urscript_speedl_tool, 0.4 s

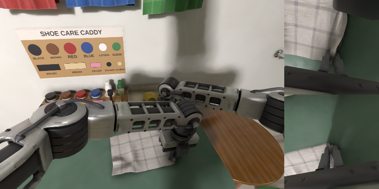R 81 471 385, -5 100 -1, 98 5 20, 9. L 109 471 261, -5 100 -1, 98 5 20, 13. Base. Head -10 37. Camera 1265, 0 60 80, 100 0 0

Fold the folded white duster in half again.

speedl(in_tool([0.000, -0.006, 0.000, 0.00, -0.01, 0.00]), a=5) # right
rq_move(243) # right
speedl(in_tool([0.000, -0.005, 0.000, 0.00, 0.00, 0.00]), a=5) # left
rq_move(232) # left
set_base([0.000, 0.000, 0.000])
set_head([0.00, 0.00])
